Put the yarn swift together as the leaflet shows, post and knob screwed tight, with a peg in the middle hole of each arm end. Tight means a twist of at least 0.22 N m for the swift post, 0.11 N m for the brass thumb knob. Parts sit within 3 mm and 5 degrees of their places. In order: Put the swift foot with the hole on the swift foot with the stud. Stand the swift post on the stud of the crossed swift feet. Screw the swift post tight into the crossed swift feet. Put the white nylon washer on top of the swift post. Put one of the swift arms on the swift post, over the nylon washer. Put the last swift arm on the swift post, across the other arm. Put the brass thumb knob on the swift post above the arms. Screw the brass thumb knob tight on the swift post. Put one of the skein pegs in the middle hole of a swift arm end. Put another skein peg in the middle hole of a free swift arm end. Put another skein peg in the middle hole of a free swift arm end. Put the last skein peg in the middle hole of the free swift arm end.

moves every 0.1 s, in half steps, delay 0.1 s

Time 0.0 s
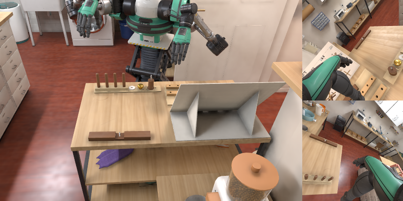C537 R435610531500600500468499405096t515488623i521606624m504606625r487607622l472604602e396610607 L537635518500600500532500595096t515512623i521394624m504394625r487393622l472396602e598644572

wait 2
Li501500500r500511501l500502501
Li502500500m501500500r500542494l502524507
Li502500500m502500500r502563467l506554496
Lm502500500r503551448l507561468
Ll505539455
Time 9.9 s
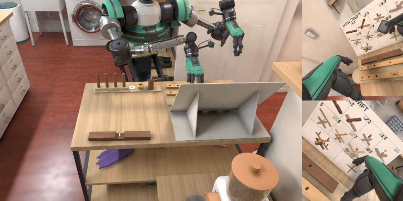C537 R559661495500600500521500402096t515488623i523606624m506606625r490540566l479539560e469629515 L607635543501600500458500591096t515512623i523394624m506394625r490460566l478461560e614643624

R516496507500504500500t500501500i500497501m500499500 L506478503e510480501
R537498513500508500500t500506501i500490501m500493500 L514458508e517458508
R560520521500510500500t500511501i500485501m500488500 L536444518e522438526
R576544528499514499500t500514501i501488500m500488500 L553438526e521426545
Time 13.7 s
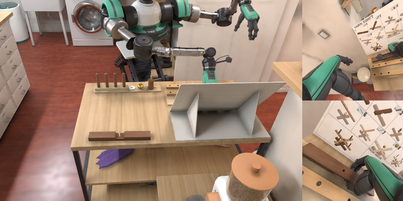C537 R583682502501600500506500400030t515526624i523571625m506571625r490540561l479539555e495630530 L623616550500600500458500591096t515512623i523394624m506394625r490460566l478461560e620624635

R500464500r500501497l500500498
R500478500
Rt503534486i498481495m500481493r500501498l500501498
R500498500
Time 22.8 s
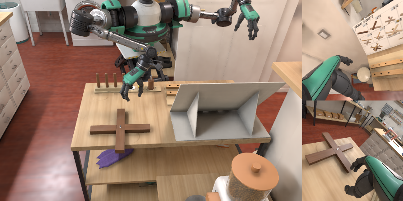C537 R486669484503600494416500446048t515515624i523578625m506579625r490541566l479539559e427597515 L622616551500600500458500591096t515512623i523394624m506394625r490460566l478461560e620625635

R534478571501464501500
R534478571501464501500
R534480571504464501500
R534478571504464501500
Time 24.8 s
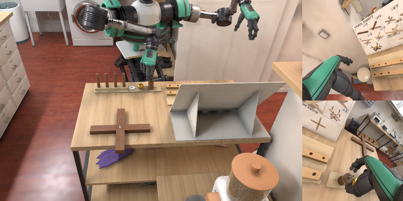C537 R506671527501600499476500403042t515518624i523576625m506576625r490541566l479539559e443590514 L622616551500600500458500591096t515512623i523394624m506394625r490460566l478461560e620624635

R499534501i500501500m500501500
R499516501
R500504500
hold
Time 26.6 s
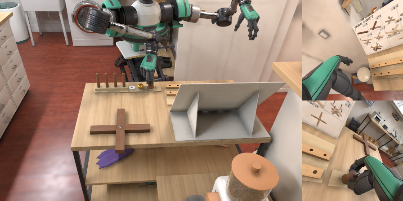C537 R506676527501600499476500403021t516530623i524565625m506567625r490540561l479540555e446593513 L622616551500600500458500591096t515512623i523394624m506394625r490460566l478461560e620625635

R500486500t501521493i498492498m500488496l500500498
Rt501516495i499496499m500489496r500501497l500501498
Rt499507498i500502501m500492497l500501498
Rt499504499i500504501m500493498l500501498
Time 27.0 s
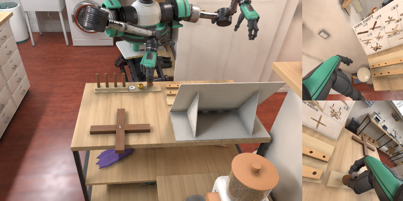C537 R506672527501600499476500403018t516532623i523561624m506569626r490540558l479540553e444592514 L622616551500600500458500591096t515512623i523394624m506394625r490460566l478461560e620625635

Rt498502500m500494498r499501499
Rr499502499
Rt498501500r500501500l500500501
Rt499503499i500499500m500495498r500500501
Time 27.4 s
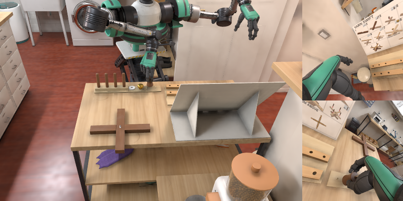C537 R506673527501600499476500403022t515529624i523565625m506568626r490542556l478541551e444592514 L622616551500600500458500591096t515512623i523394624m506394625r490460566l478461560e620625635

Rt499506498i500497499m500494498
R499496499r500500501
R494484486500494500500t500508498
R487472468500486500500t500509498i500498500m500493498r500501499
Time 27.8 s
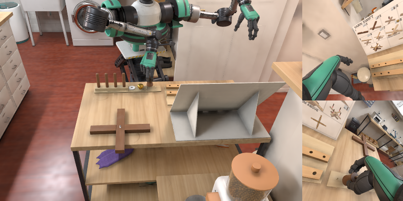C537 R506672527501600499476500403021t515529624i523562624m506568625r490542557l478541552e444591514 L622616551500600500458500591096t515512623i523394624m506394625r490460566l478461560e620625635

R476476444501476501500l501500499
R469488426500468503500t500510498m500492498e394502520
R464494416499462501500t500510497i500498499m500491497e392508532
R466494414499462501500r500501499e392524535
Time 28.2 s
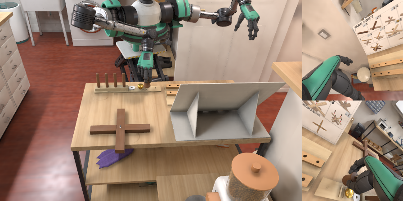C537 R501668514500600500497500400020t515530624i523561624m506568626r490543557l479541551e421591519 L622616551500600500458500591096t515512623i523394624m506394625r490460566l478461560e620624635

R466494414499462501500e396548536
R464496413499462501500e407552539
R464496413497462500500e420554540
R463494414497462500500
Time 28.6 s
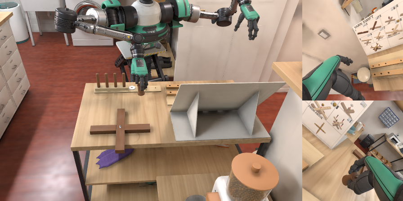C537 R494667497499600499522500403019t515530624i524560624m506568626r490543556l479541551e406599525 L622616551500600500458500591096t515512623i523394624m506394625r490460566l478461560e620624635

R463494414497462500500
R464494413497462500500t500511497i499499500m500490496
R464496413497462500500
R464494413497462500500
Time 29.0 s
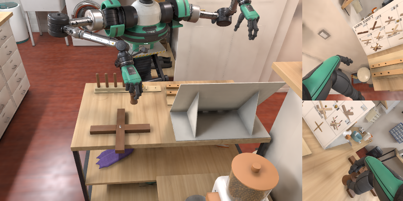C537 R486666478498600497549498413019t515530624i523561624m506568626r490543556l479541551e396606531 L622616551500600500458500591096t515512623i523394624m506394625r490460566l478461560e620624635

R466494414497462500500
R466494414497462500500
R467496416497464500500
R469498423497466500500
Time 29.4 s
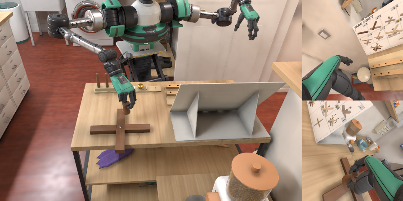C537 R479665459499600496572498430019t515530624i523561624m507568626r490543556l479541551e396607531 L622616551500600500458500591096t515512623i523394624m506394625r490460566l478461560e620624635

R479512449497476500500
R491528478497488500500t500510498i500499500
R497524494
Rt500508498i500500501m499491497
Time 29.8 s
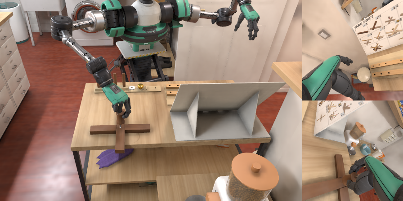C537 R474668448499600494583497444019t515530624i523561624m507568626r490543556l479541551e401608527 L622616550500600500458500591096t515512623i523394624m506394625r490460566l478461560e620624635

Rt500506499i500502501m499493498
Rt499505499r500499501
Rt499503500m500495499r500499502l500500501 L499498499t500498501i500505501m500502500
Rt499504499r500499503l500499502 L484492493499500501500t500493501i500511501m500508500
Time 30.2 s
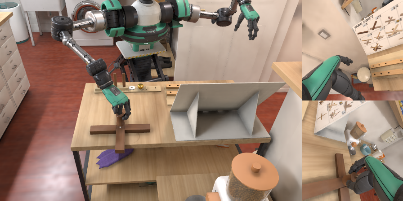C537 R474669447499600494583497444021t515529624i523562625m506567626r490543556l479541551e401608526 L622616551500600500458500591096t515512623i523394624m506394625r490460566l478461560e620624635

Rt499504499l500499503 L466488484497502503500t500489501i501514501m500512500
Rt499503499i500501500m500496499r500499503 L444504471494506503500t500487501i501512500m500512500
Rl501499502 L426524462490510504500t500488500i500511500m500512500
Rt500502500m500497499r500499503l501499502 L414536456490510504500t500488500i500511500m500512500
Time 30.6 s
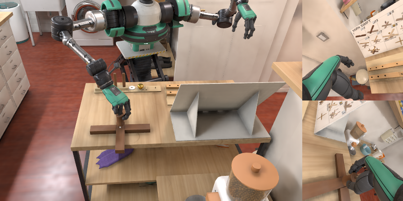C537 R474669447499600494583497444022t515528625i523563625m506567626r490542560l478540554e401608526 L615615547499600497460502592079t515501624i524409626m506405625r490460566l478461560e620626630

L411536456489510506500t500488500i500512500m500512500
Rt500505499m500496499 L411538456490510507500t500488500i500511500m500512500
Rt500504499 L411538456490510507500t500489500i500512500m500512500
Rt500503499 L413536455489510506500t500490500i500513500m500512500
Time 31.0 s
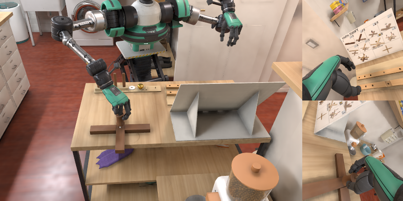C537 R474669447499600494583497444023t515527625i523563625m506567626r490541562l479539556e401608526 L596624537494599490467507594050t515487625i524424626m506420625r490460566l478461560e618632624

Rl500500501 L414536456489512506500t500491500i500513500m500512500
L413536458490512507500t500490500i500512500m500512500
Rt500505499 L411538456490510507500t500489500i500506500m500511500
Rt500506499m500496498 L411538456490510507500t500489500i500504500m500506500
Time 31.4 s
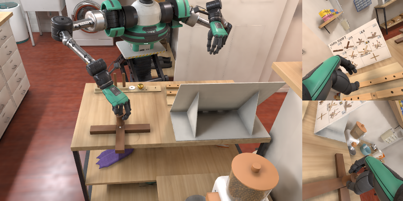C537 R474669447499600494583497444023t515527625i523563625m506567626r490541563l479539557e401608526 L577632527488598484474513596022t515475625i524439626m506436626r490460566l478461560e615639614

Ri500499500r500500499l500501499 L413536455490512507500t500498499i499503499m500502499l500500499
Rt500505499 L414536456490512507500t501487496i498508497m500507497r500500498l501499498
L414538456490510507500t500497500i500500499m500502500r500500499l501500500e470528460
Rr500500499l500500499e501496499 L414538456490510507500t501491498i500503499m500504499r500500499l500500499
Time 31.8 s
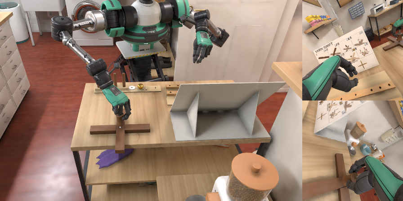C537 R474669447499600494583497444022t515528624i523563625m506567626r490541562l479540556e401608526 L558640517482596478481518597006t515465624i523445625m506443624r490460566l479461559e608647604

L414538456490512507500t501486494i499506498m500506497r500500497l500500498
Rt500504499i500501500 L414538456490512507500t499503501i501498501m500498501r500500501l500500501
L413538455490512507500l500500501
Rt500503499 L413538455490512507500i501496501
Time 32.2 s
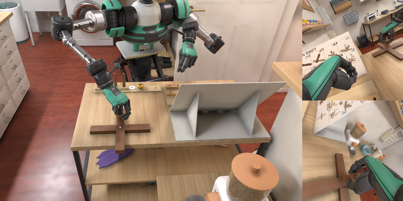C537 R474669447499600494583497444022t515528624i523563625m506567626r490541561l478540555e401608526 L536649505474593474489524596000t515458622i523446624m506446624r490460565l479461559e597655593

Rt500505499 L414538456492512509500t500503501
Ri500499500 L414538456492512509500
L416538455490512507500e450518471
L416538455490512507500e450514474
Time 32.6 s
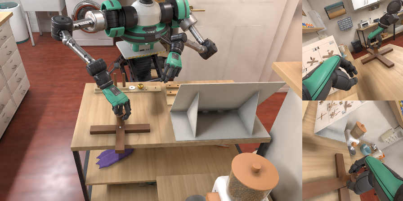C537 R474669447499600494583497444022t515528624i523563625m506567626r490541561l478540555e401608526 L519656496467590472496529596005t515463624i524443625m506443625r490460566l478461559e588659587

L416538455492512509500e446514473
L416538455492512509500e442514474
L417538454492510509500e442510474
L417538454492510509500
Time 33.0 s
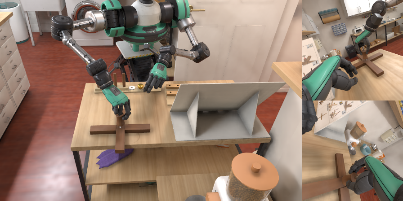C537 R474669447499600494583497444022t516528624i523562625m506567626r490541561l478540555e401607526 L500665486459586470503534594005t515463624i524443625m506443625r490460566l478461559e576662581

L417538454492512509500
L419538455493512510500e444488471
L426536459493510510500e458470463
L447536468494508506500e473468468
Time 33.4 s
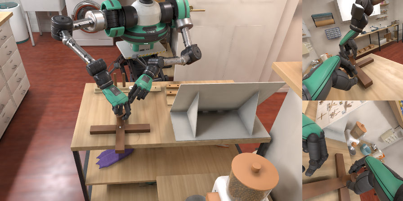C537 R474669447499600494583497444022t516528624i523562625m506567626r490541561l478540555e401607526 L481673476450582470509539592005t515463624i524443625m506443625r490460566l478461559e563661574

L471532478496504504500e484476479
L490520487497502503500
hold
L503500500
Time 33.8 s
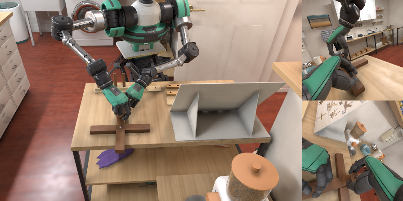C537 R474669447499600494583497444022t516528624i523562625m506567626r490541561l478540555e401607526 L471679471446579470512542590005t515463624i524443625m506443625r490460566l478461559e559655569

hold
hold
hold
L501500499
L504498499
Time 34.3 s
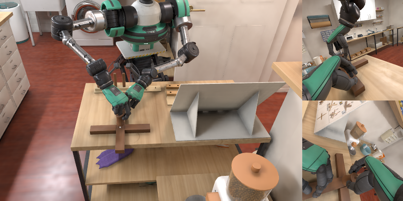C537 R474669447499600494583497444022t516528624i523562625m506567626r490541561l478540555e401607526 L472680471446579470512542590005t515463624i524443625m506443625r490460566l478461559e559655569

L503498500
hold
hold
R497506500 L500508497
R496510499 L499514496e499496496
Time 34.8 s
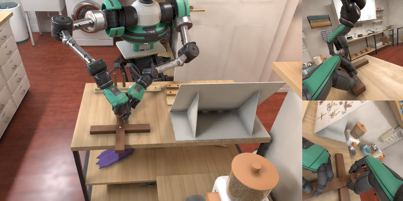C537 R474669447499600494583497444022t516528624i523562625m506567626r490541561l478540555e401608526 L472680471446579470512542590005t515463624i524443625m506443625r490460566l478461559e558655569

R499512499 L500516497e501492496
R500510500 L501512499500498500500e503494497
R500510500 L503512500e501494499
R500514500 L500514500e501496499
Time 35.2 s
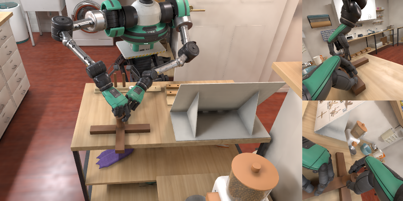C537 R474671447499600494583497444022t516528624i523562625m506567626r490541561l478540555e401608526 L472682471446578470511543590003t516461624i524443625m506443625r490460566l478461559e559654569

L501512499
R499506499 L500512497t497505502
Lt496506502
Lt495508502
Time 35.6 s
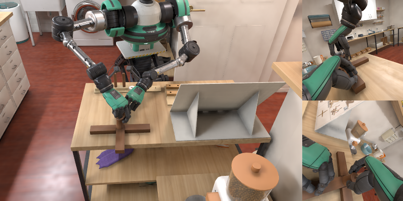C537 R474673447499600494583497444022t515528624i523562625m506567626r490541561l478540555e402608526 L472683471446578470511543590000t518458623i524443625m506443625r490460566l478461559e559653568

Lt495509502
Lt495510502
R499502499 Lt494511502
R497504497
Lt494512503
Lt493512503
R499502499 Lt493513503
Lt493514503
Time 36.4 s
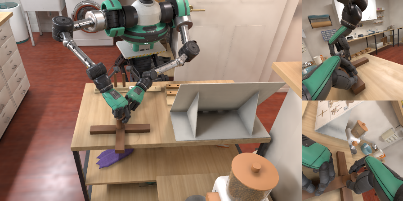C537 R474673447499600493583497444021t516529624i523562625m507568626r490541561l478540555e402609526 L472682470446578469511543590001t516459624i524443625m506443625r490460566l478461559e559653568

R499502496504500499500t499502500m500497500 Lt493515503
R496504493510500498500t500499500m500499500
R494504492511498500500i500501500m500501500 Lt493516502
R494502492506494500500t500498500i500502500m500501500
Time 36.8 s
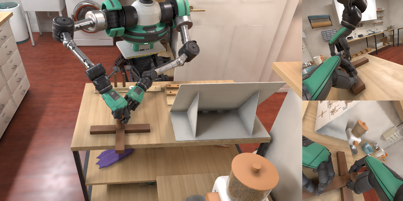C537 R473673447500600498583499445023t516528625i523563625m507569626r490541561l478540555e403609525 L472682470446578469511543590002t516460624i524443625m506443625r490460566l478461559e559653568

R494500494503490500500t500498500i500502500m500502500 Lt493517502
R496500496500486500500t500497500i500502500m500503500 Lt492517503
R497500497500468500500t499494500i499508499m500507499r500500502l500500502 Lt492518503
R497500497500442500500i499509499m500504499
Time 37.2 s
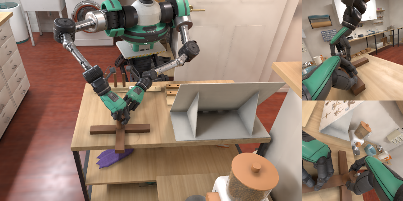C537 R472674446500600500588500453030t516525625i524568626m507572626r490541561l478540555e404610524 L472682470446578469511543590003t516461624i524443625m506443625r490460566l478461559e559653568

R500500497501426499500t499496500i500508499m500501499e552512469 Lt492518502
R501500496501420499500i501502500r500500502l500500502 Lt493519502
R501498496499420499500i501499501
R501502499500422500500r500500502 Lt493519503
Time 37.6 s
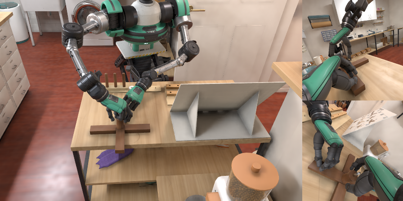C537 R472673446500600500600500506040t515520625i524576625m507574625r490541564l478540558e415613517 L472682470446578469511543590003t515462623i524443625m506443625r490460566l478461559e559653568

R501500499500438500500r500500502
R503500500500468500500i500499500l501499501 Lt492520503
hold
R499500499
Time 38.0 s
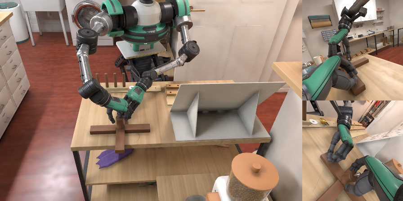C537 R472674446501600499591499541039t515520625i524574626m507574625r490541566l479539559e431617512 L472682470445578469511543590004t516462624i524443625m506443625r490460566l478461559e559653568

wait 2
L504516501t493521503
hold
R501500499
hold
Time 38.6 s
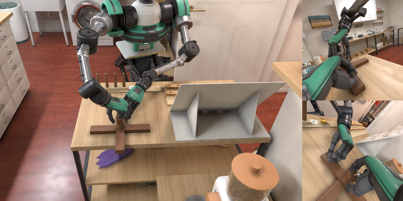C537 R472674445500600499591500541039t515520625i524574626m507574625r490541566l479539559e432617512 L472682470445578469511543590004t515462624i524443625m506443625r490460566l478461559e559653568

hold
R500500500
hold
Rt500503500i500497500m500498500
R499500499501502501500t500505500i500494500m500493500
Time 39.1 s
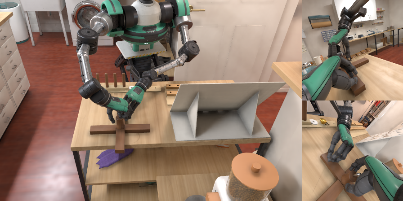C537 R472673446500600499591500541039t515520625i524574626m507574625r490541566l479539559e432617511 L472682470445578469511543590004t515462624i524443625m506443625r490460566l478461559e559653568

R499500499501504501500t500505500i500494500m500495500
R500500500500506500500t500505500i500494500m500495500
R500498500500508500500t500505500i500495500m499500500
R500500500500512500500t500502499i500498499m500499499 Lt492521502
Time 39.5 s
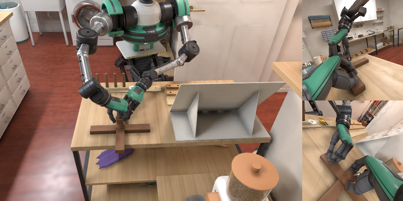C537 R472673445500600500592500538028t515525625i524568626m507569625r490541566l479539559e431616512 L472682470445578469511543590004t515462624i524443625m506443625r490460566l478461559e559653568

R499500499500520500500t501511497i499494498m500494498r500500498l500500499
R499500499500550500500t502520493i498490496m500490496r500500497l500500497e427480524
R500500500500582500500t503527490i498485495m499486495l501500497
R499500501500594500500t503528489i498484495m499486495r500500497
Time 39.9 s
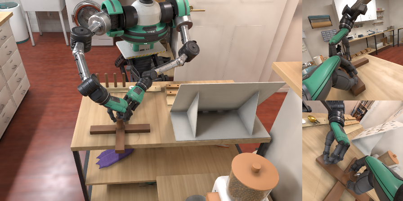C537 R472674445499600500598501519023t515529624i524566625m507568625r490541564l479539558e422614514 L472682470445578469511543590004t515462624i524443625m506443625r490460566l478461559e559653568

R500500500497596500500t503528489i497484495m499485495r499500497l501501498
R501500501497590500500l500500498e443470539
R503500500499580499500t503526490i497486495m499486495r500500497l500500498
R501500499500574500500t503523492i498487496m500488496l500500498
